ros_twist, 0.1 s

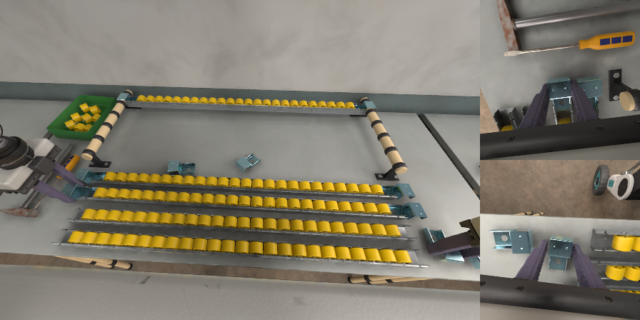R 255 -497 21, 0 0 -100, 11 99 0, 50. L 365 509 20, 0 -1 -100, 100 -1 0, 40. Base. Head 3 54. Camera 143 4 524, 58 3 -81, 5 -100 0

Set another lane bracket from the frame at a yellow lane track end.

right_twist: {linear: {x: 0.000, y: 0.000, z: 0.000}, angular: {x: 0.00, y: 0.00, z: 0.00}}
right_gripper: {position: 0.050}
left_twist: {linear: {x: -0.001, y: -0.015, z: -0.005}, angular: {x: 0.00, y: 0.00, z: 0.00}}
left_gripper: {position: 0.000}
cmd_vel: {linear: {x: 0.000, y: 0.000}, angular: {z: 0.00}}
head: {pan: 0.00, tilt: 0.00}
